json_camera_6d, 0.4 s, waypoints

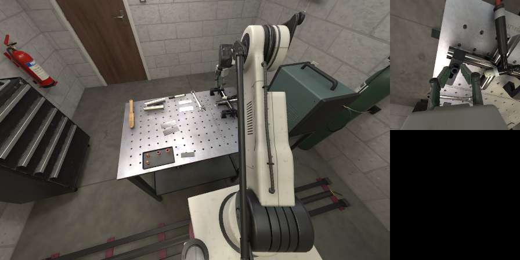R 188 -335 999, 0 60 80, 63 62 -47, 29. Camera 671, 0 -60 -80
{"arm": {"position": [0.188, -0.335, 0.999], "rotation": [0.773, -0.505, 0.384, 0.635, 0.616, -0.466], "gripper": 0.029}}

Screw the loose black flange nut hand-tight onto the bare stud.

{"arm": {"position": [0.188, -0.335, 0.999], "rotation": [0.774, -0.504, 0.383, 0.633, 0.618, -0.466], "gripper": 0.000}}
